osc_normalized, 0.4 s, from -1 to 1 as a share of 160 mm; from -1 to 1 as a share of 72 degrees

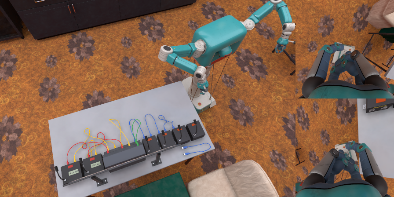R 356 -413 291, 38 18 -91, -82 -38 -42, 0, tips 0 18 96, 11 0 123, 0 -16 66, -12 0 123. L 360 408 290, 37 -18 -91, 82 -39 41, 0, tips 0 -18 95, 12 0 123, 0 16 67, -12 0 123. Base. Camera 793 -1203 1659, -39 25 -88, 51 86 1

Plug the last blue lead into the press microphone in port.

[0.002, 0.001, -0.001, 0.000, 0.000, 0.000, 1.00, 0.000, 0.000, 0.000, 0.000, 0.000, 0.000, 0.000, 0.000, 0.000, 0.000, 0.000, 0.000, -0.003, 0.002, -0.002, 0.000, 0.000, 0.000, 1.00, 0.000, 0.000, 0.000, 0.000, 0.000, 0.000, 0.000, 0.000, 0.000, 0.000, 0.000, 0.000, 0.287, 0.010, -0.129]
